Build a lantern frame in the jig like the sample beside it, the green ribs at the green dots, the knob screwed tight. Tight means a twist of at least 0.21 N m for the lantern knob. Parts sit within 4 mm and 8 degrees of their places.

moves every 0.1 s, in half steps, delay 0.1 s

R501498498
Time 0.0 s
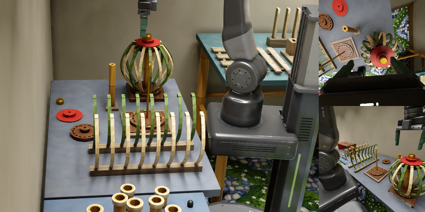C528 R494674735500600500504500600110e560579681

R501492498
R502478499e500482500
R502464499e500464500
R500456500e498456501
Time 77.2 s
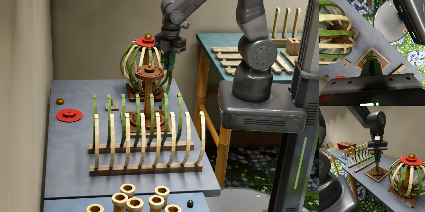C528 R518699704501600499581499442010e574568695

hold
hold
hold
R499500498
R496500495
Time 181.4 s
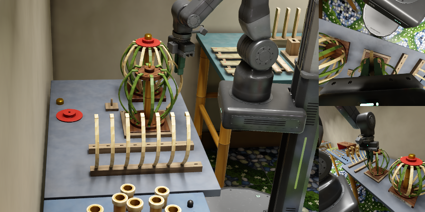C528 R527699696499600500551501414010e583566694

R492500494
R492500494
R490500494
R490500494
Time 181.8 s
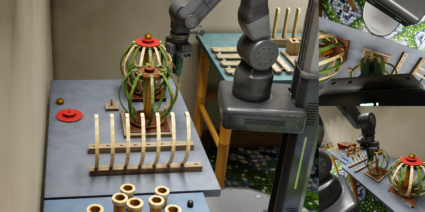C528 R525699694499600501551501414010e581567693

R490500494
R490500494
R490502494
R492502494
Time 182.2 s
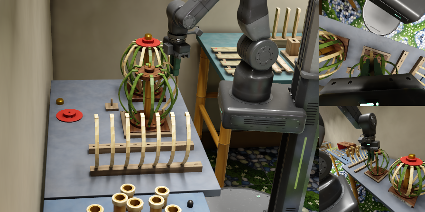C528 R523699693499600501551501414010e579567692

R492500494
R490500494
R490500494
R493502496
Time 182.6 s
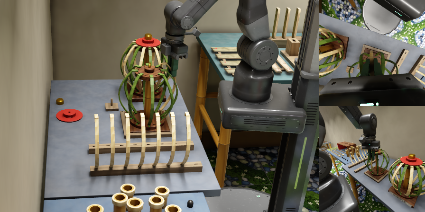C528 R521699692499600501551501414010e577567692

hold
R500504500
R500504500
R500504500
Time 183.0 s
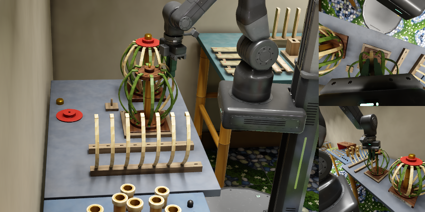C528 R520700691499600500551501414010e576568691

R500504500
R501504502
R499504502
R499504502500502500500
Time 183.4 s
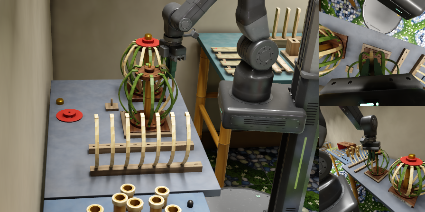C528 R519701691499600500551501414010e574568691

R500504500
R500506500
R501508502
R501508502
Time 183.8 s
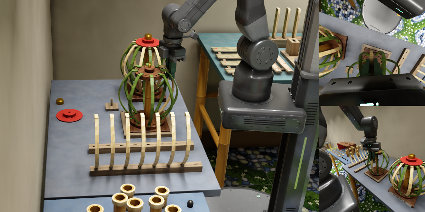C528 R519702691500600500550500414010e573568690

R501508502
hold
R500502500
R500500500
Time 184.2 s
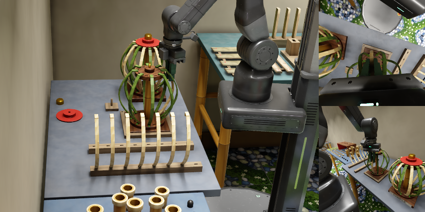C528 R519704691499600500550500414010e572569690

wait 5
R500500500500500500510
R500500500500500500505
hold
hold
hold
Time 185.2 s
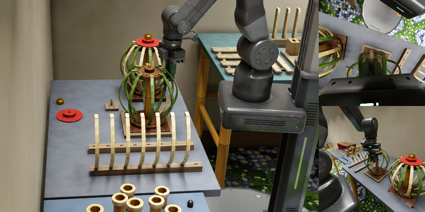C528 R519704691500600500550500414020e571569690

hold
hold
hold
R505492503
R510480506
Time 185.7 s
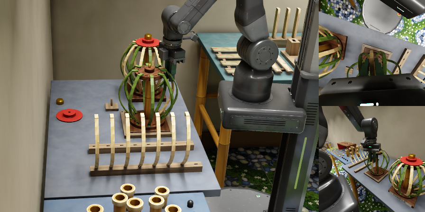C528 R519704691500600500550500414015e571569690

R517468510500498500500
R520460511500496500500
R519460509500480500500
R517466502500456500500
